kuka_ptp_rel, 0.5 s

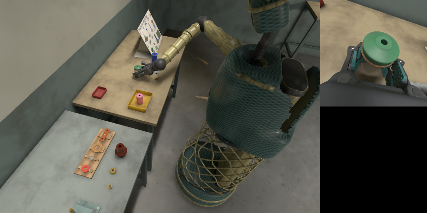R joints 91 53 65 120 18 61 95, 786 -203 38, 81 2 -59, 3 -100 1, 55. Torso joints 636. Base. Camera 205 892 1014, 21 -63 -74, -93 -37 5

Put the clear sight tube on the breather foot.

PTP_REL {A1 6.85, A2 2.59, A3 1.08, A4 3.36, A5 8.01, A6 1.76, A7 -4.10}
GRIP(49.0)
